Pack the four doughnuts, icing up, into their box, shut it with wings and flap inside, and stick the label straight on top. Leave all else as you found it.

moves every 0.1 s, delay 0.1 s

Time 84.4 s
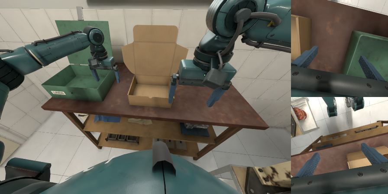C544 R535556302500600501401500513110e606514282 L447578362500600500401500512110e399532305 E507544

hold
R500498500 L500498500
R500493500e500493500 L500493500e500493500
R500485500e500485500 L500485500e500485500
R500479500e500479500 L500478500e500479500
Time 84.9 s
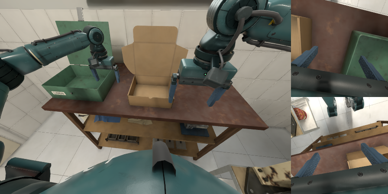C545 R535556302500600500401500513110e606514282 L447577362500600500401500512110e399532305 E507544

R500474500e499477500 L500474500e500477500
R500474500e499477500 L500475500e501477500
R500478500e500478500 L500478500e500479500
R500479500e500478500 L500478500e500478500
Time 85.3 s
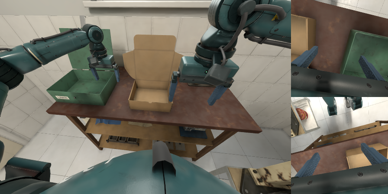C544 R535554302500600501401500513110e606513282 L447576362500600500401500512110e399532305 E507544

R500479500e500478500 L500478500e500478500
R500479500e500479500 L500479500e500479500
R500480500e500480500 L500481500e500480500
R500480500e500480500 L500480500e500480500
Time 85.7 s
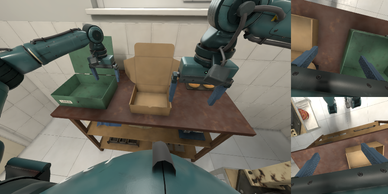C544 R535554302500600501401500513110e606513282 L447576362500600500401500512110e399532305 E507544

R500480500e500480500 L500480500e500480500
R500480500e500480500 L500480500e500480500
R500484500e500481500 L500484500e500481500
R500490500e501486501 L500491500e499486500
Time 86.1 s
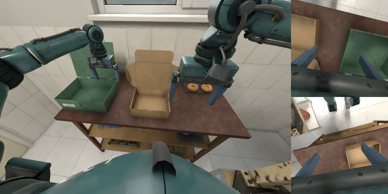C544 R535555302500600501401500513110e606513282 L447576362500600500401500512110e399532305 E507544

hold
hold
L500500500
hold
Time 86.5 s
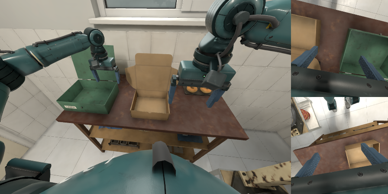C545 R535557302500600500401500513110e606514282 L447579362500600500401500512110e399533305 E507544

hold
R492499497497504505500
R484497494494509510500
R475493491490514516500
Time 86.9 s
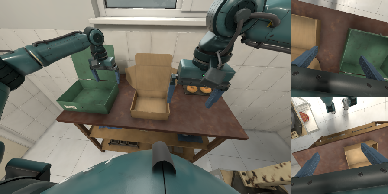C544 R532556302495600498402496517110e606515282 L447578362500600500401500512110e399533305 E507544

R468489490487518520500
R464483491484522523500
R462476493482525524500
R463469498480527524500e504508498
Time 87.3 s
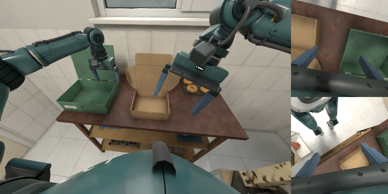C544 R519551298464592484415474546110e607519282 L447578362500600500401500512110e399533305 E507544

R465464503478527524500e506506496
R468460509477527524500
R472457514476527524500
R478454520475527524500
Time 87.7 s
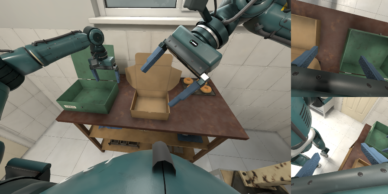C544 R504534300428566480452472583110e609521282 L447578362500600500401500512110e399533305 E507544

R484452526474527524500
R490452532473527524500
R496452537472527524500e506498493
R503453541471526524500
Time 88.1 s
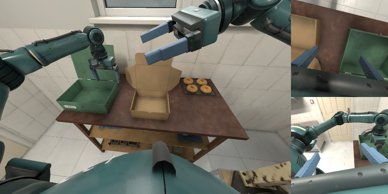C545 R498512314404527499500505600110e612524279 L447578362500600500401500512110e399533305 E507544

R510455545471526524500
R519459549470525525500
R525463550470524526500
R533468552470524527500
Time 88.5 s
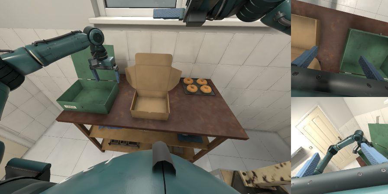C545 R505494334405496530524552582110e615521275 L447578362500600500401500512110e399533305 E507544

R538474551470524527500
R545481551470524527500
R550487548471523528500
R556494545471523529500
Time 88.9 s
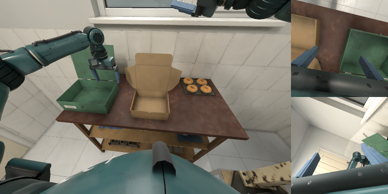C544 R524485355426482564516589543110e617511268 L447578362500600500401500512110e399533305 E507544

R559501542471523529500
R561509537471524529500
R562516532472524529500
R563522525473524530500
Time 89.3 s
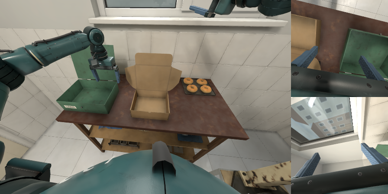C544 R546486369455487588486599507110e616501261 L447578362500600500401500512110e399533305 E507544

R563528519473524530500e493481487
R561532511474524530500e500494492
R557537504474524529500e507507497
R554541496475525529500e512517500
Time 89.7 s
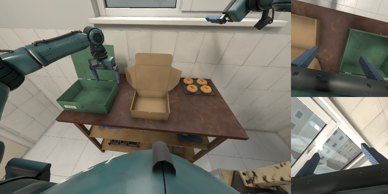C544 R573498376489511599442580485110e614494256 L447578362500600500401500512110e399533305 E507544

R549544489475525528500e511516500
R544545482475525528500e507509497
R539543476475525527500e507509497
R533543469475526526500e507511498
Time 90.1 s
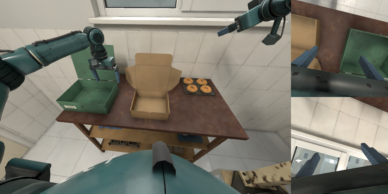C544 R595519369513551585408537492110e619501255 L447578362500600500401500512110e399533305 E507544

R528541464475526524500
R521536462477524522500
R515530462479522519500
R510522468482517514500
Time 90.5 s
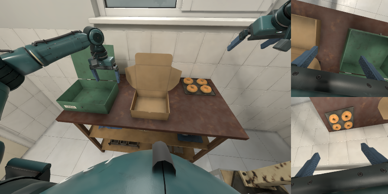C544 R605534354516580557402506519110e622504253 L447578362500600500401500512110e399533305 E507544

R506515476487512510500
R502508487493507505500
hold
R500500500499500500500
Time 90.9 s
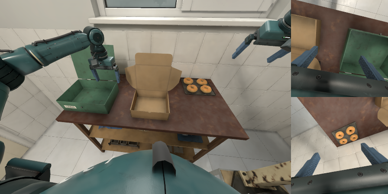C544 R606539347514588545405500530110e622505252 L447578362500600500401500512110e399533305 E507544

hold
hold
hold
B501497506
B503492515
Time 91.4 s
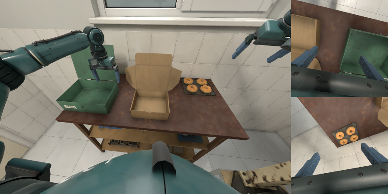C544 R606539347514588545405500530110e622505253 L447578362500600500401500512110e399533305 E507544

B506487527
B509482537
B512477547
B514472555
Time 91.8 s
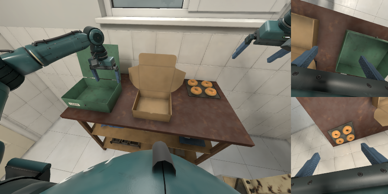C544 R606538347514588545405500530110e623505255 L447578362500600500401500512110e399533304 E507544

B515469563
B516467568
B517466572
B518465573
